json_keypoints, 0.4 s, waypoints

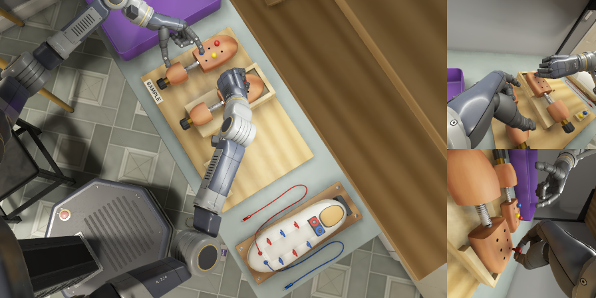R 697 96 111, 68 11 -72, -14 99 2, 3, tips 15 34 124, 16 58 125, 7 45 63, -10 43 56, -22 42 51. L 598 240 136, -14 -80 -58, -98 18 -1, 59, tips 15 4 125, 15 -97 125, 6 -44 74, -10 -40 66, -21 -39 60. Base. Camera 421 -196 1329, 10 13 -99, 83 -56 1
{"right": {"points": [615.3, 82.3, 198.0, 699.0, 84.1, 111.2, 695.8, 106.9, 111.7], "thumb": [15.1, 33.8, 124.3], "index": [15.7, 58.4, 125.5], "middle": [6.8, 45.3, 62.9], "ring": [-10.0, 43.3, 55.8], "little": [-21.8, 41.7, 50.9]}, "left": {"points": [615.4, 336.2, 205.1, 559.4, 246.6, 135.7, 637.5, 232.6, 136.1], "thumb": [14.6, 3.8, 124.6], "index": [15.0, -97.3, 125.2], "middle": [6.1, -43.9, 74.0], "ring": [-9.9, -40.2, 66.1], "little": [-21.5, -38.9, 59.8]}, "base": [0.0, 0.0, 0.000]}

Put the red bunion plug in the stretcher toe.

{"right": {"points": [613.0, 80.6, 195.7, 697.2, 84.4, 109.8, 694.4, 104.2, 110.2], "thumb": [18.1, 57.8, 115.2], "index": [20.6, 34.7, 115.4], "middle": [6.8, 45.3, 62.8], "ring": [-10.1, 43.6, 55.6], "little": [-21.4, 41.7, 50.8]}, "left": {"points": [615.3, 336.1, 205.2, 559.4, 246.5, 135.8, 637.4, 232.5, 136.2], "thumb": [14.6, 3.2, 124.3], "index": [14.8, -97.2, 125.0], "middle": [6.1, -43.9, 74.1], "ring": [-9.9, -40.4, 66.1], "little": [-21.1, -39.1, 59.8]}, "base": [0.0, -0.1, 0.000]}
